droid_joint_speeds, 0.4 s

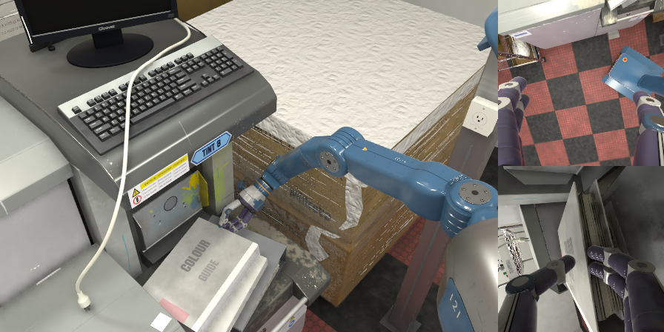R joints 84 49 47 79 -66 46, 594 -541 817, 72 47 -52, -46 -24 -86, 15, tips 0 -16 144, 12 16 146, -12 17 146. L joints 172 8 77 2 -84 26, 531 246 1358, 18 -17 -97, -87 -48 -7, 126, tips 0 75 145, 12 -74 147, -12 -74 147. Torso joints 764. Camera 540 389 1938, -1 -73 -69, -100 3 -1

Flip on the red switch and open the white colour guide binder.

[0.11, 0.03, 0.01, -0.14, -0.08, -0.35, 0.84, 0.000, 0.000, 0.000, 0.000, 0.000, 0.000, 0.000, 0.000, 0.003, 0.00, 0.00, 0.00, 0.00, 0.00, 0.00, 0.00, 0.000, 0.000, 0.000, 0.000, 0.000, 0.000, 0.000, 0.000, 0.000, 0.000]
